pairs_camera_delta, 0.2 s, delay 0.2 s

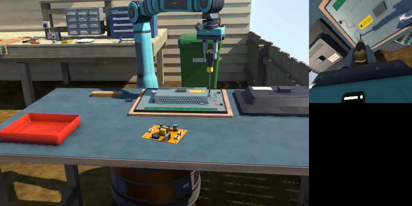R 243 -205 1281, 5 94 34, -85 -14 50, 31. Base. Camera 1296, -4 -94 -33

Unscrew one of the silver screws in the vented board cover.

position x=+2 y=+2 z=+0 rotation rx=-1.8 ry=-50.1 rz=-17.7 grip=-31 | base forward=+0 left=+0 turn_left=+0.0
